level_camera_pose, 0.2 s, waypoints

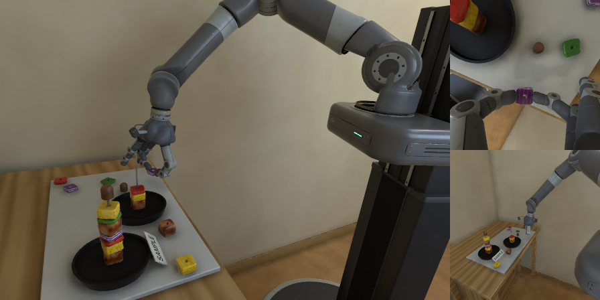R -201 393 811, -12 99 -8, -79 -4 61, 27, tips 0 -27 157, 30 110 169, 0 23 159, -30 109 169. Base. Camera 443, 2 35 94, 100 -7 0
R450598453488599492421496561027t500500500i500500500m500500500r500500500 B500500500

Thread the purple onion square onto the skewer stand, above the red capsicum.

R450590445489599493426497567013t500504498i500494503m500493498r500493504
